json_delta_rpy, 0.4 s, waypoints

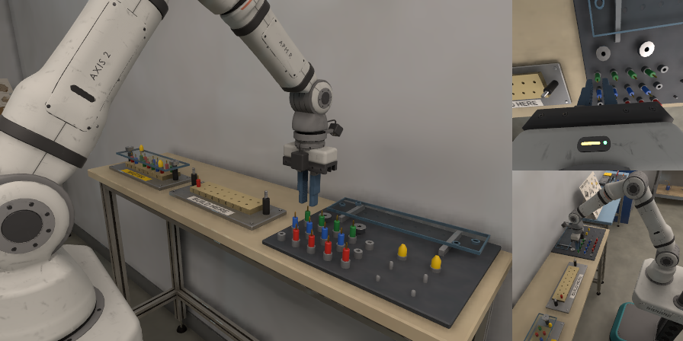R 591 13 76, 0 0 -100, 15 -99 0, 18. Base. Camera 48 -515 373, 58 76 -29, 80 -61 -1

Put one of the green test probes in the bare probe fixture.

{"arm": {"position": {"x": 0.0, "y": 0.0, "z": -32.0}, "rotation": {"roll": 0.1, "pitch": -0.2, "yaw": 0.0}}, "base": {"forward": -0.2, "left": 0.0, "turn_left": 0.0}}
